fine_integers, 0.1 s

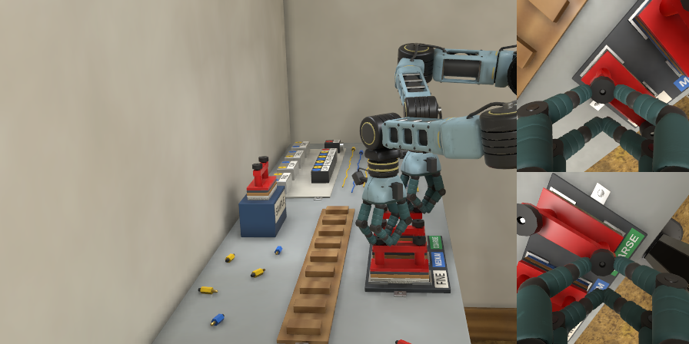R 342 35 102, 0 0 -100, -86 -51 0, 19, tips 18 -18 130, 19 17 131, -19 5 127, -19 -5 127. L 420 254 102, -1 0 -100, -75 -66 0, 19, tips 19 17 130, 19 -18 130, -19 -5 126, -19 5 126. Base. Camera 387 1659 596, 19 -95 -24, -98 -18 -6
34198,3511,10175,27317,-15473,21,1877,1810,-1761,12989,1857,1736,13078,-1857,490,12691,-1857,-475,12684,41967,25380,10201,-28636,12899,95,1899,1909,1744,12975,1857,-1776,13018,-1857,-517,12598,-1857,462,12617,0,0,0

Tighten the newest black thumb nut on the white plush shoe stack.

35020,3809,10224,23291,-21149,103,368,1866,914,11602,1857,-2343,10379,-1857,-2278,10601,-1857,2303,10593,42283,25584,10222,-27480,15384,48,401,1881,-948,11657,1857,2200,10512,-1857,1955,10908,-1857,-2027,10784,9,-23,-1
